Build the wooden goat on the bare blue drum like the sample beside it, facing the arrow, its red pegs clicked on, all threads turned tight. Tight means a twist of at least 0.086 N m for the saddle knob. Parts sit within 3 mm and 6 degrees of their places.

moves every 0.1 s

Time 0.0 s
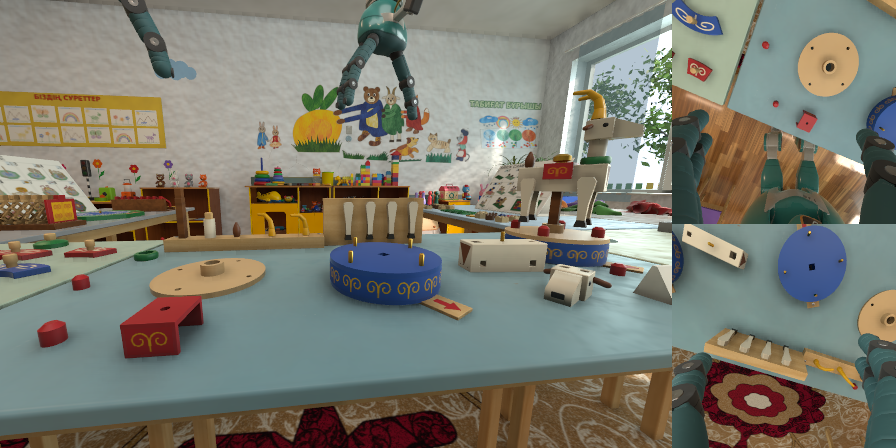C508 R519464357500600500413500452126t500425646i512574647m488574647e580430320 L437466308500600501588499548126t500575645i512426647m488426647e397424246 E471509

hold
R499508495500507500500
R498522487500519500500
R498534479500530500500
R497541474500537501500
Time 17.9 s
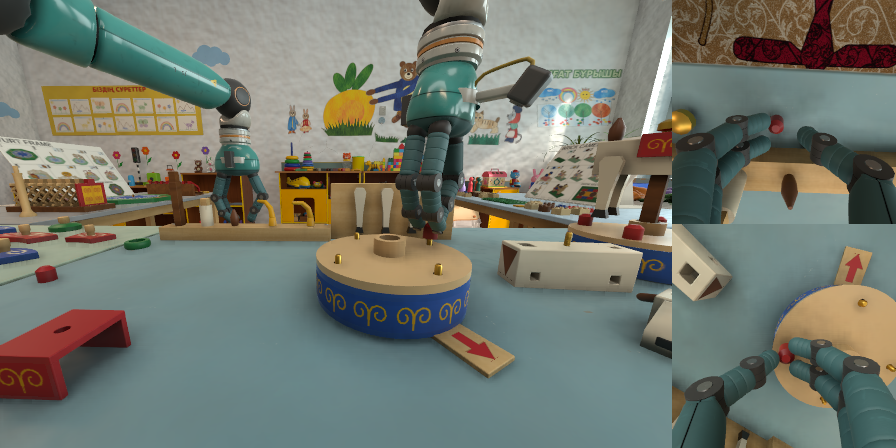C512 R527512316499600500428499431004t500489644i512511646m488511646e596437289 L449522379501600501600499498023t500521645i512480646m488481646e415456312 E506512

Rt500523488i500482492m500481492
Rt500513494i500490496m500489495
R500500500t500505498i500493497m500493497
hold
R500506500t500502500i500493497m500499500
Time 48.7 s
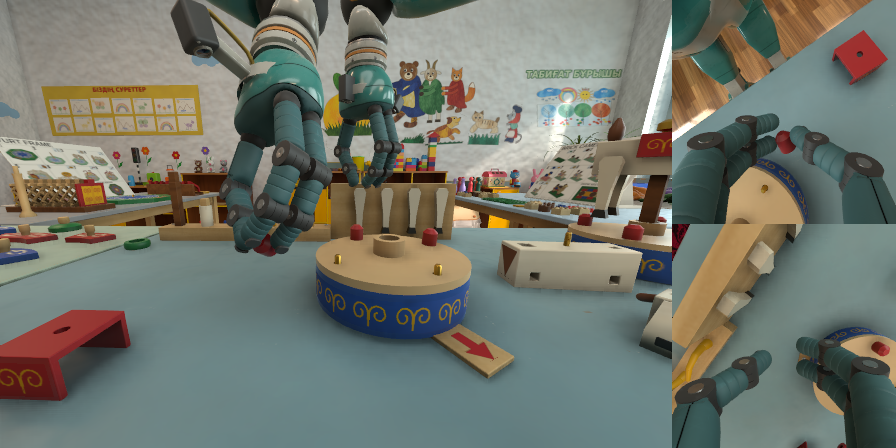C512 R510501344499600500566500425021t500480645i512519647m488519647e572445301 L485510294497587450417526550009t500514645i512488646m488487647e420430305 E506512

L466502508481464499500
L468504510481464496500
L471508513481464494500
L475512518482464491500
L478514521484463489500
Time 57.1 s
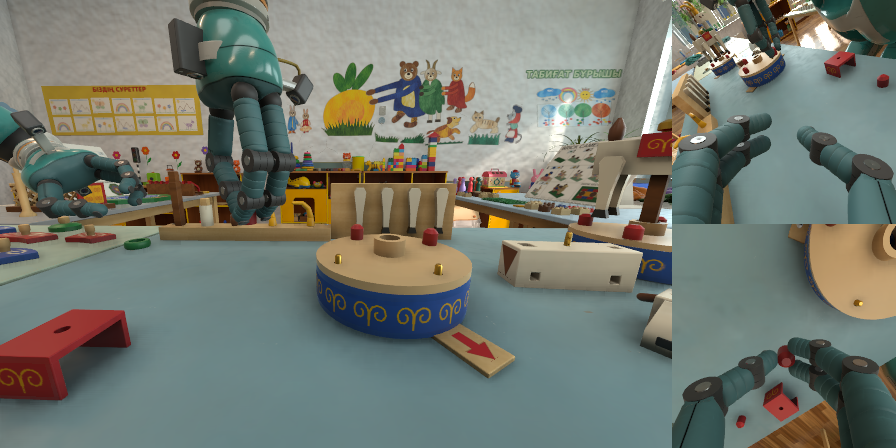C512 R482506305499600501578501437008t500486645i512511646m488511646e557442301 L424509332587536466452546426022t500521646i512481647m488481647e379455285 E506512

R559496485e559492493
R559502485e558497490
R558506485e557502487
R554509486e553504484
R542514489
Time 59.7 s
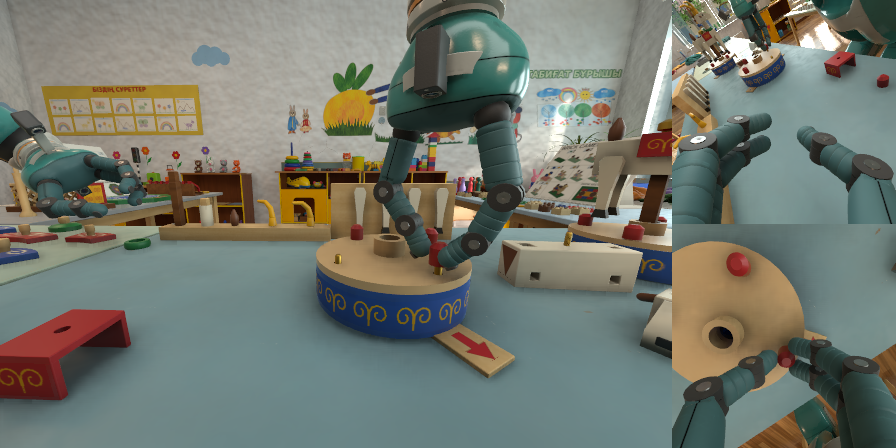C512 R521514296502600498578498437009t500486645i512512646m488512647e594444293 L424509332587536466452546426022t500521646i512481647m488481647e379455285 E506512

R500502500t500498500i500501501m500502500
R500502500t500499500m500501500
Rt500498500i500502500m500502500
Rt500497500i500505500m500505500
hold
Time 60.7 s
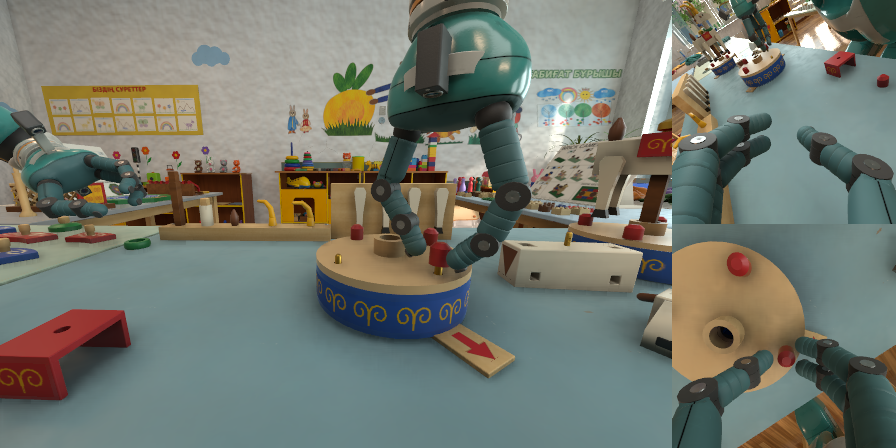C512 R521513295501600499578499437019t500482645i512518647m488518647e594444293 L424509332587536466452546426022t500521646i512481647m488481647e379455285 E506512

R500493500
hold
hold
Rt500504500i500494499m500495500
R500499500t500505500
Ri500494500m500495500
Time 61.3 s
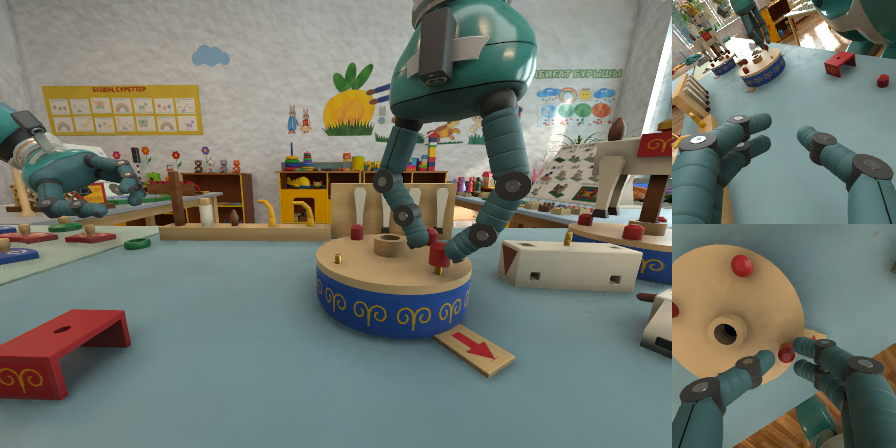C512 R520512295500600500578500437013t500484645i512515647m488515647e595443293 L424509332587536466452546426022t500521646i512481647m488481647e379455285 E506512

Ri500498500m500498500
Rt500507497i500494498m500494498
Rt500502500i500498500m500497500
Rt500506498i500494498m500494498
Rt500511495i500490496m500491496
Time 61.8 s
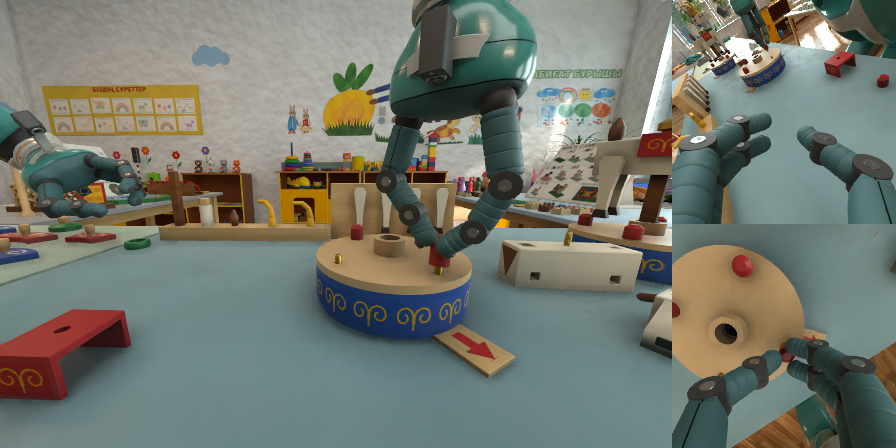C512 R520511296500600500578500437002t500490644i512509646m488510646e595443293 L424509332587536466452546426022t500521646i512481647m488481647e379455285 E506512

Rt500500501i500499500m500499500
Rt500501500i500498500m500498500
R500501500i500499500
Rt500495502i500503501m500503501
R500503500
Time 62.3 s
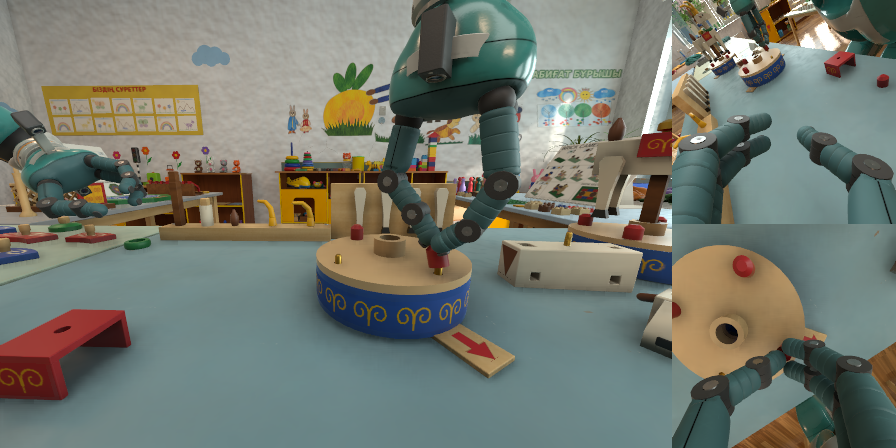C512 R520511296500600500578500437000t500492644i512507645m488507645e595443293 L424509332587536466452546426022t500521646i512481647m488481647e379455285 E506512

R500511500t500494503
R500519500e499506503
R501516498e500504502
R502507499
Rt500503499
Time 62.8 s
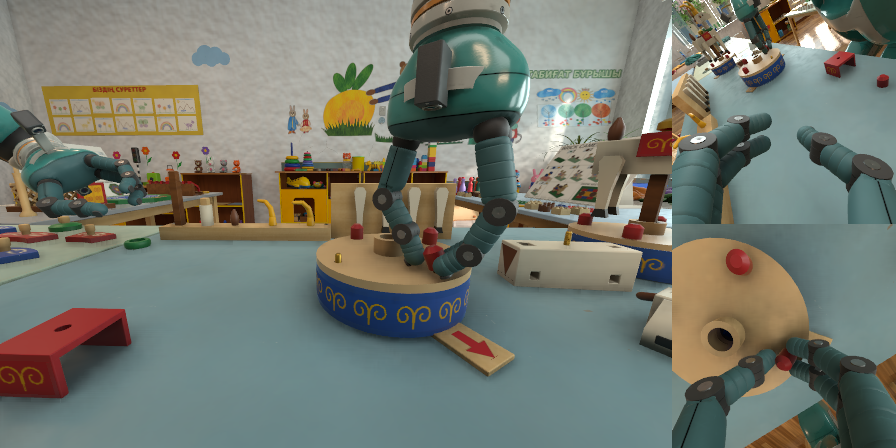C512 R520515296499600501578501437009t500484647i512510646m488511647e595444293 L424509332587536466452546426022t500521646i512481647m488481647e379455285 E506512

Rt500504499
Rt500505499m500498500
R501504499t500505499
R501501499t500506499
R501498500
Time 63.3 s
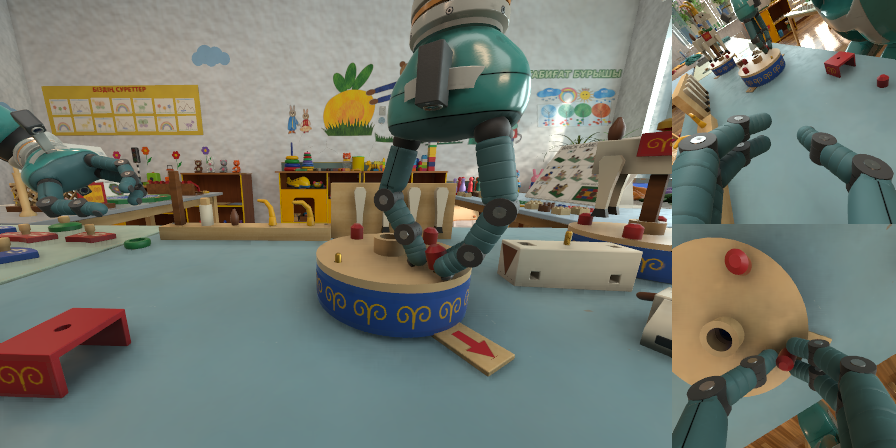C512 R520515296499600500578501437007t500487646i512510646m488511647e595444293 L424509333587536466452546426022t500521646i512481647m488481647e379455285 E506512

R501493500m500497500
R500488500t500501498i500504500m500501499
R500486500t500494498i500510500m500507499
R500487500t500492498i500511500m500508499
R500489500t500492499i500507500m500507499
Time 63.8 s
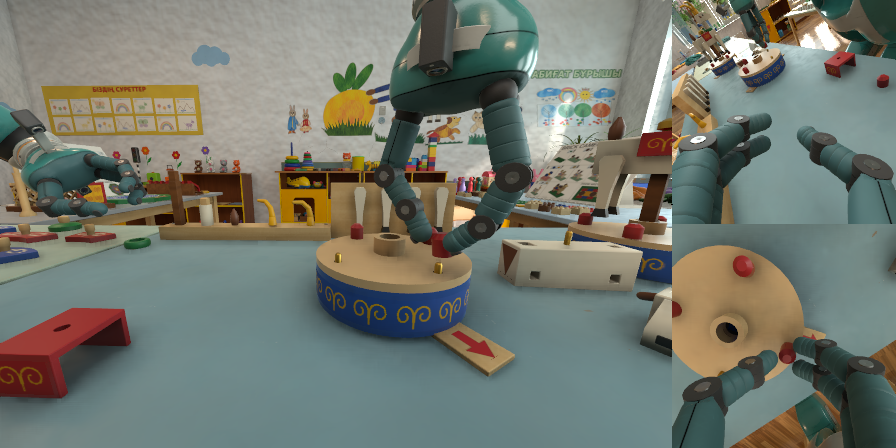C512 R520510296500600500578500437016t500484645i512518647m488516646e595442292 L424508332587536466452546426022t500521646i512481647m488481647e379455285 E506512

R500492500t500496501i500502500m500503500
R500495500i500499500
Ri500498500
hold
hold
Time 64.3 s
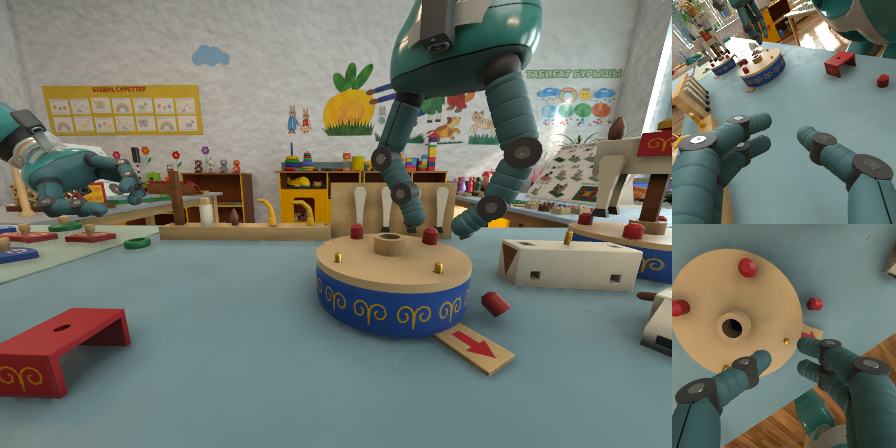C512 R520507296500600500578500437022t500480646i512519647m488519646e595441292 L424509332587536466452546426022t500521646i512481647m488481647e379455285 E506512

hold
hold
hold
hold
hold
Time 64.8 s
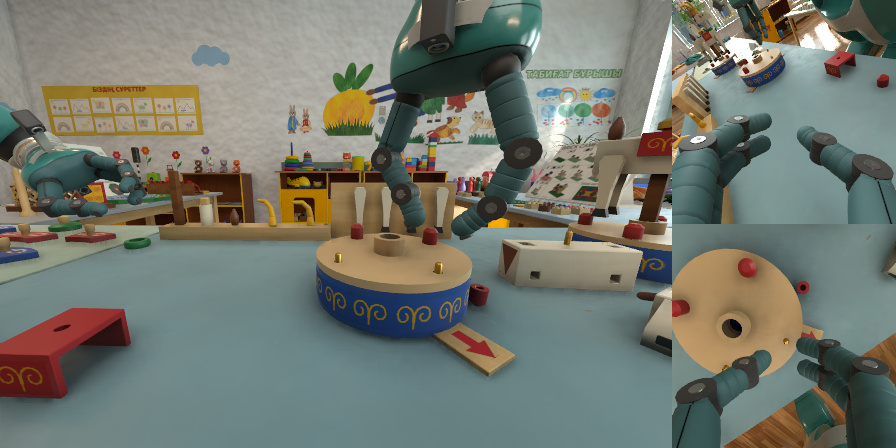C512 R520507295500600500578500437022t500480646i512519647m488519646e595441292 L424509332587536466452546426022t500521646i512481647m488481647e379455285 E506512

hold
hold
hold
hold
hold
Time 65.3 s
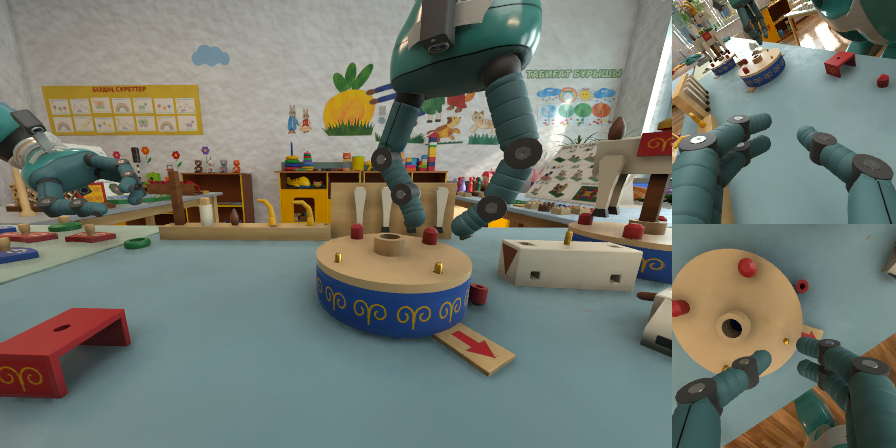C512 R520507295500600500578500437022t500480646i512519647m488519646e595441292 L424509332587536466452546426022t500521646i512481647m488481647e379455285 E506512

hold
hold
hold
hold
hold
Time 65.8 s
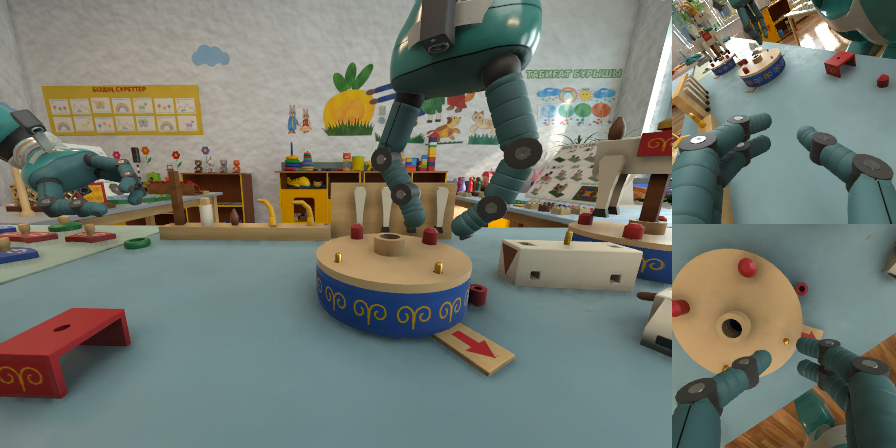C512 R520507295500600500578500437022t500480646i512519647m488519646e595441292 L424509332587536466452546426022t500521646i512481647m488481647e379455285 E506512

hold
hold
hold
hold
hold
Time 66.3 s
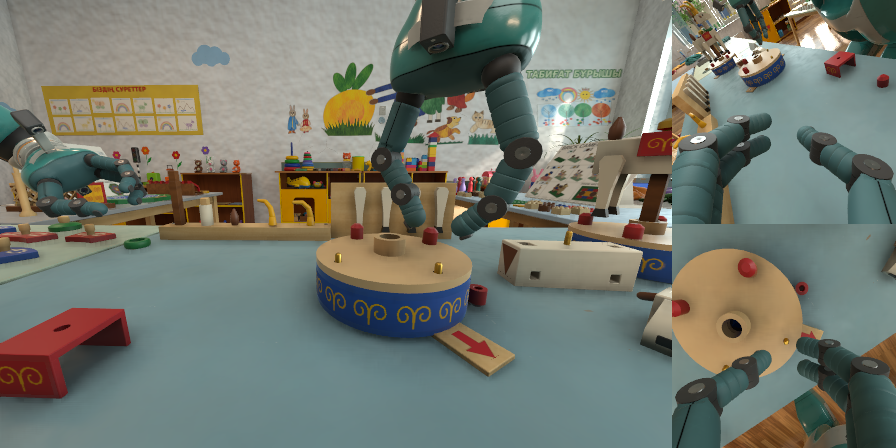C512 R520507295500600500578500437022t500480646i512519647m488519646e595441292 L424509332587536466452546426022t500521646i512481647m488481647e379455285 E506512

R505502503499508500500t500499500i500501500
R511505506499518500500
R516507507499527500500e514499492
R519507508498532500500e516499490
R520508510498534500500e516502490
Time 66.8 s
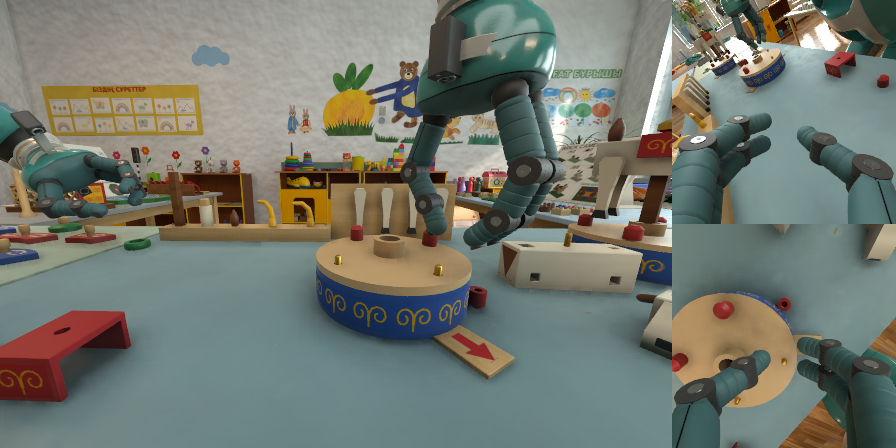C512 R527510298499600498549498413023t500479646i512520647m488519646e601442288 L424509332587536466452546426022t500521646i512481647m488481647e379456285 E506512

R520510510498534499500e515504491
R518511508499532500500e514504491
R515513506499528500500e514505492
R510517504499518500500e507506497
R504519502500508500500e503508501
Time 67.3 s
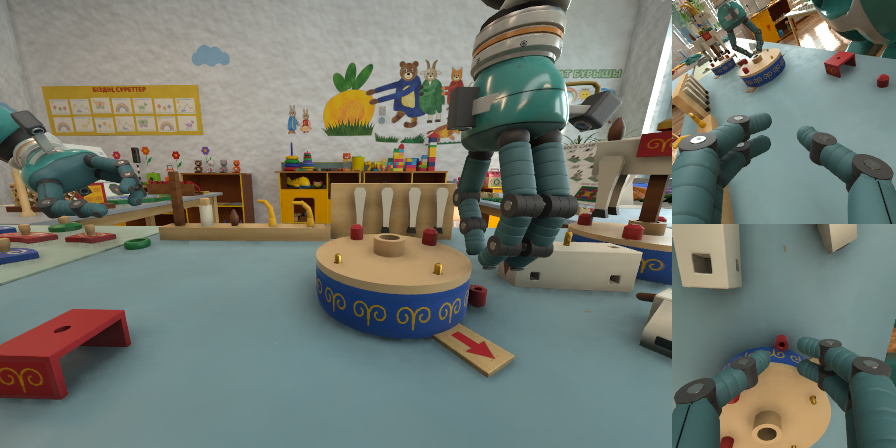C512 R536517303497600495497495400023t500479646i512520647m488519646e608444285 L424509332587536466452546426022t500521646i512481647m488481647e379455285 E506512

R501512501500503500500
R500505500
hold
hold
R500505499
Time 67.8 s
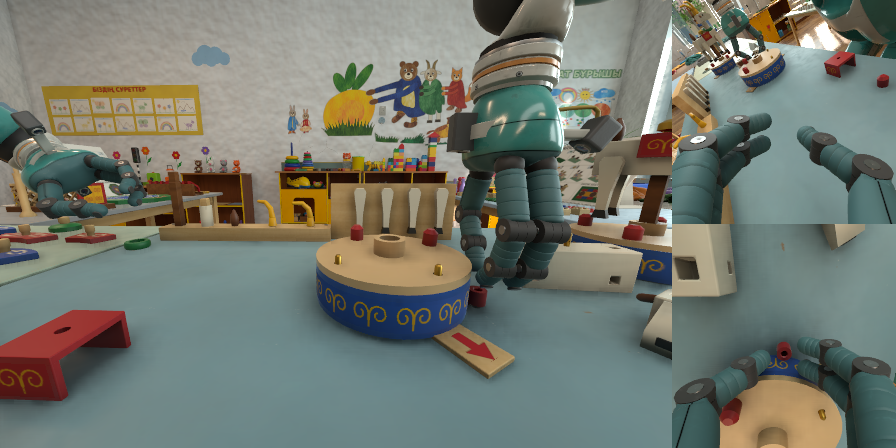C512 R536521303497600495495495400023t500479646i512520647m488519646e608446285 L424509332587536466452546426022t500521646i512481647m488481647e379456285 E506512

R500511499501500500500
R500511499
R500509500
R500508500
R500507500
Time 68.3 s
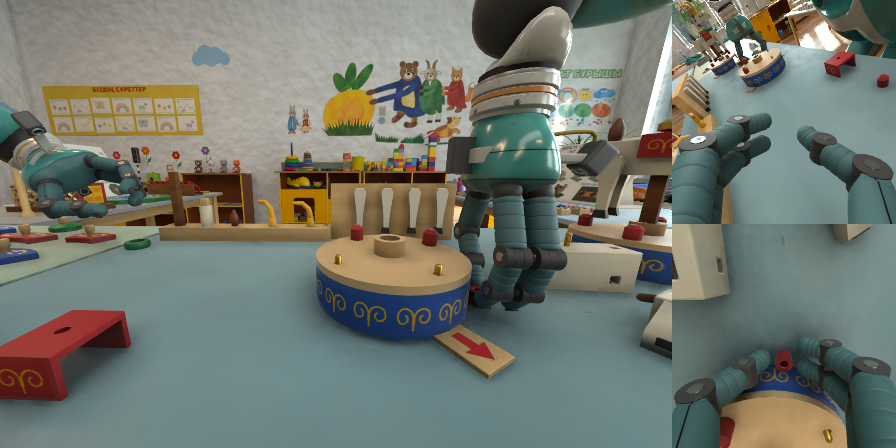C512 R536526303497600496495496400023t500479646i512520647m488519646e608449286 L424509332587536466452546426022t500521646i512481647m488481647e379456285 E506512

R500505500
hold
R500500500
Rt500504500i500496500m500497500
Rt500503499i500497499m500498499
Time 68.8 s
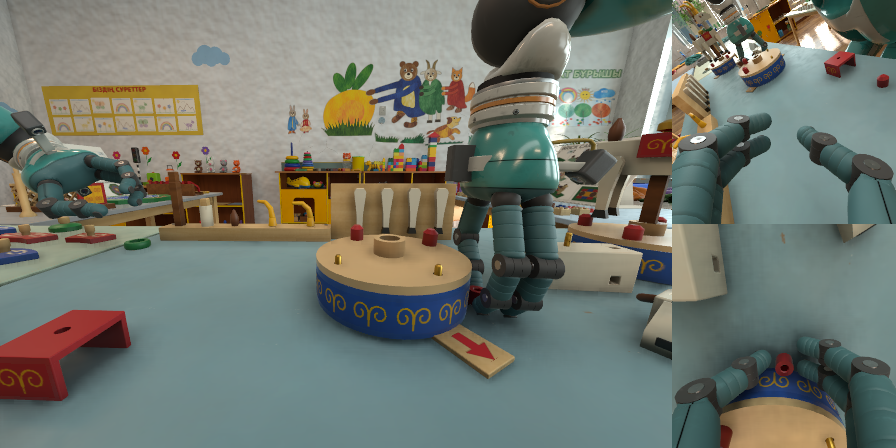C512 R536527302497600496495496400020t500481646i512519647m488518646e608450286 L424509332587536466452546426022t500521646i512481647m488481647e379456285 E506512

Rt500503499
Ri500499500m500499500
Rt500502500i500498500m500499500
Rt500503501i500496501m500497501
Rt500503501m500496501
Rt500503500i500497500
Ri500498499m500499499
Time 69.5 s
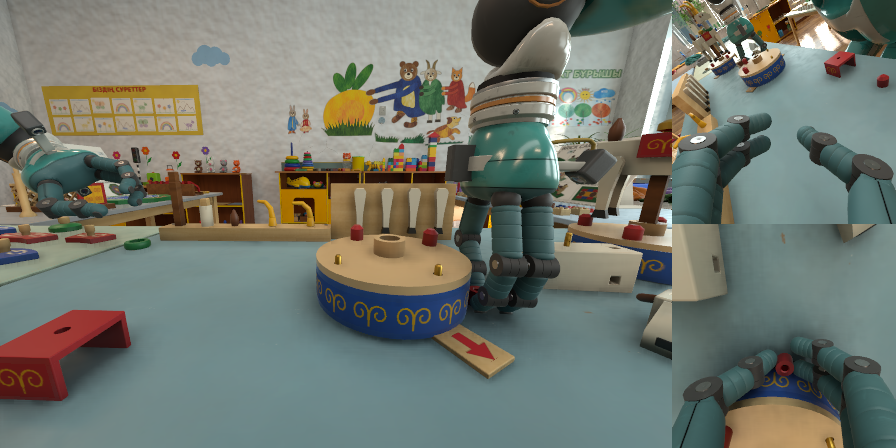C512 R536527303497600496495496400011t500485646i512513647m488515647e608449286 L424509332587536466452546426022t500521646i512481647m488481647e379456285 E506512

Rt500503499i500497499m500498499
Rt500503499
R500497500
R500495500
R500492500m500497499
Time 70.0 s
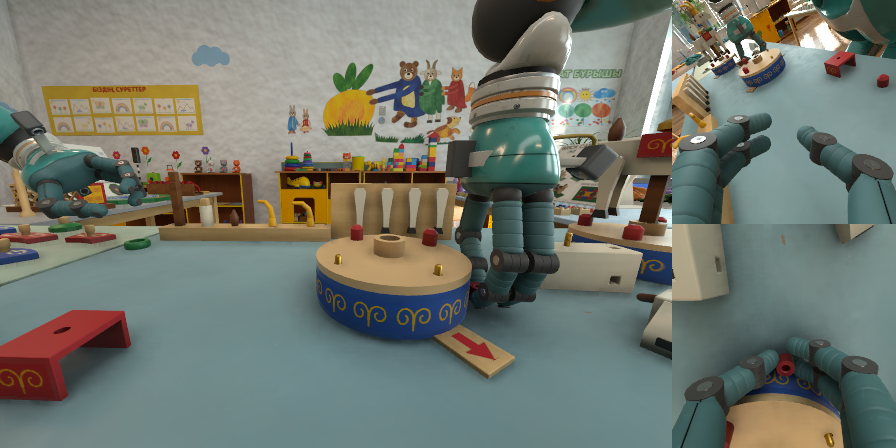C512 R536526303497600496495496400009t500487645i512511646m488515647e608449286 L424509332587536466452546426022t500521646i512481647m488481647e379456285 E506512

R500489500
R500485500
R500482500
R500480500
R500482500e500490496
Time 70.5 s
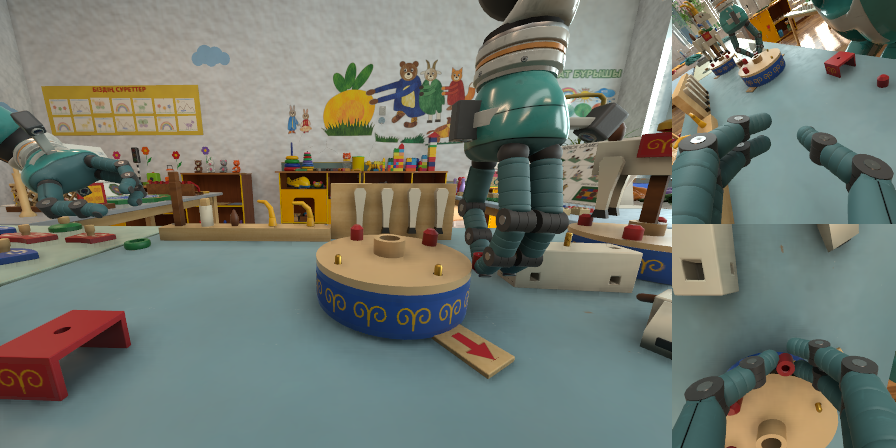C512 R536517302497600496495496400008t500487645i512511646m488514646e609445284 L424509332587536466452546426022t500521646i512481647m488481647e379456285 E506512

R500489500e500492497
Re500497499
hold
hold
L499497503505504509500
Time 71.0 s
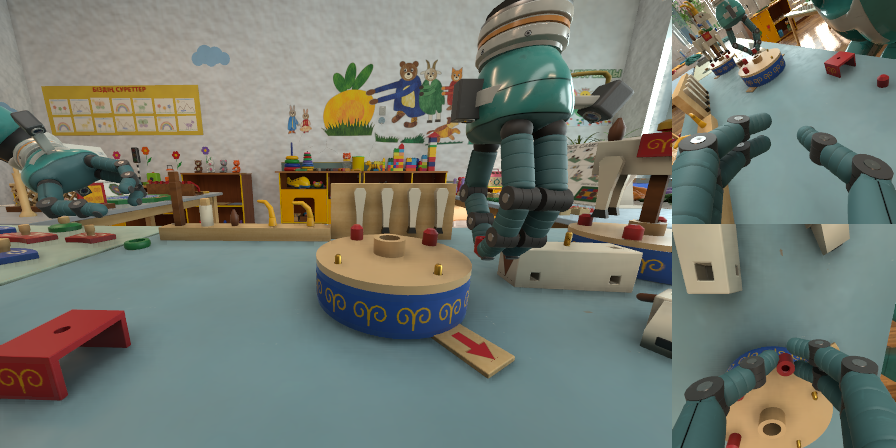C512 R536515302497600496495496400008t500487645i512511646m488514646e608443283 L423509332586538466450546426022t500521646i512481647m488481647e379455285 E506512

R498499501500501500500 L497494505510509519500
R489493504497510496500 L497490507514512527500e505475498
R478486508494521491500 L496489508517514532500
R468480512490529488500 L495490509520515533500
R462477515487535488500e443487524 L495491508522515532500
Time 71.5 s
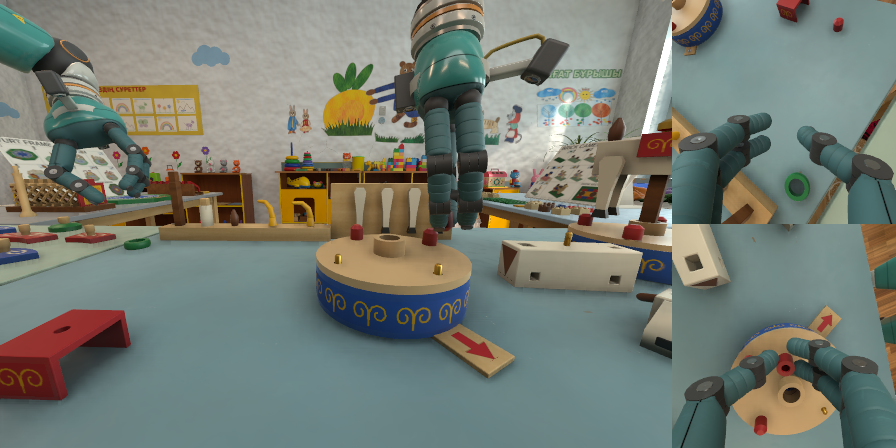C512 R525508306507598483460488409008t500487645i512511646m488514646e595440291 L420504337543585470415527455022t500521646i512481647m488481647e381444282 E506512

R460478516485537488500e444491520 L495490508524515529500e496488487
R460481516484538490500e448500517 L495490507524515527500e493496487
R459490517483538493500e454511515 L496493505521512522500e493500489
R457497518482537496500e459519513 L497495504516508515500
R457501518481537499500e467525511 L498498503508504508500
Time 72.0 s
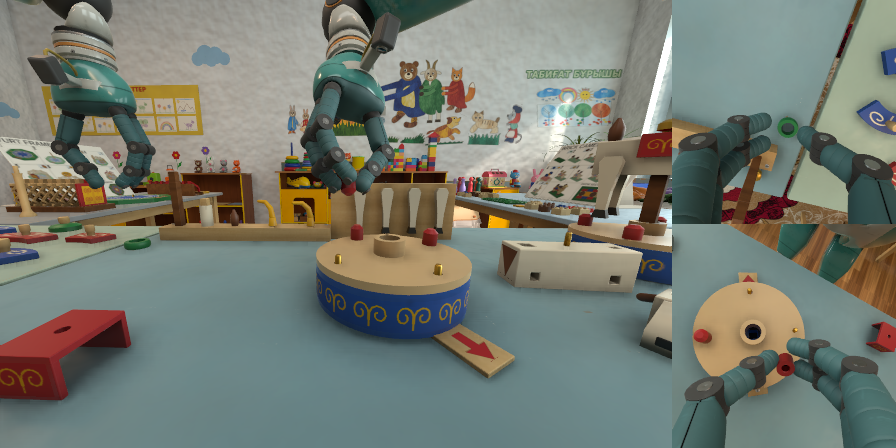C512 R501501314496585448409475466008t500487645i512511646m488514646e566442301 L417500341501600501402501480022t500521646i512481647m488481647e378441276 E506512

R457502518482538501500
R460507517482538504500e492537509
R462513515483538507500e508549508 L500500499500500500500
R465522513484538510500e521558506
R468529512485538512500e531562499
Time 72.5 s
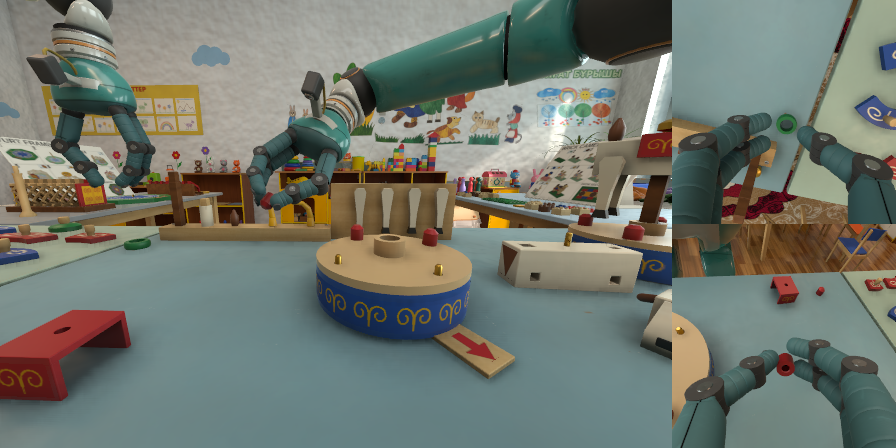C512 R479508322446561442416466542008t500487645i512511646m488514646e564465305 L417500341500600502402500481022t500521646i512481647m488481647e378440276 E506512

R470533512487538514500
R471531511490537515500
R477529507493528512500
R486525504496518508500
R493515502499510504500
